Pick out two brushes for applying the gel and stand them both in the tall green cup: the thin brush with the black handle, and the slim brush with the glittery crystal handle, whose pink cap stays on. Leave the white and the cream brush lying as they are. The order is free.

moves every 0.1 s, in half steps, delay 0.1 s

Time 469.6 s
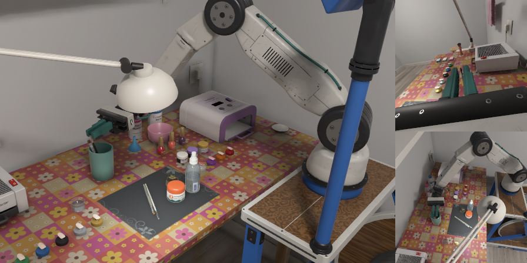C528 R427644510446510416416501554030

R503494504500500500508
R507486512
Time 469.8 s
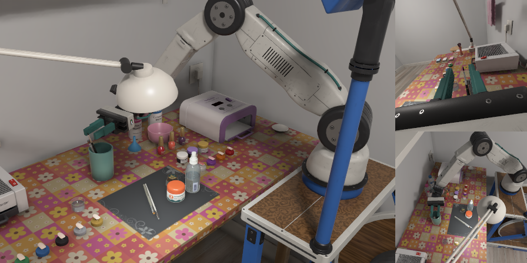C528 R427644510446510416416501554038

R517472526500500500508
R528456540
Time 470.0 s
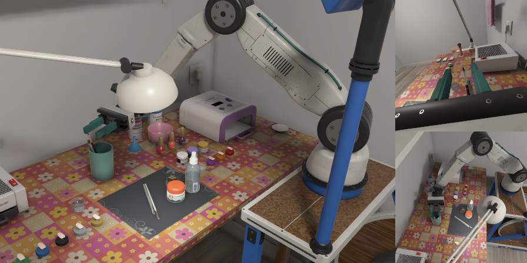C528 R428642512446510416416501554046

R533444551500500500516
R532440553
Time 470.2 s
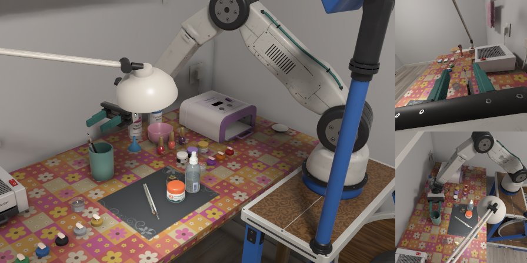C528 R432637517446510417416501554059

R528450544500498500508
R519466529
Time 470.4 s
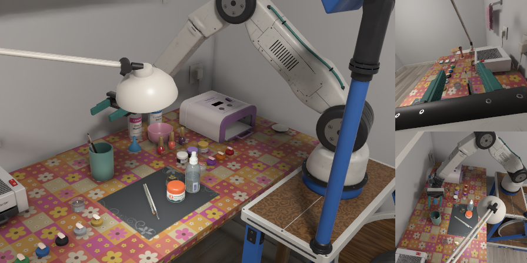C528 R435630523446510416416501554070

R510480516
hold
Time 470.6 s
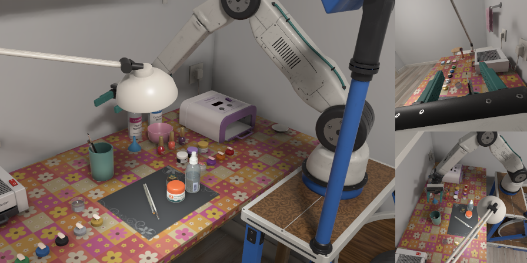C528 R437627525446510416416501554070

hold
R500500500
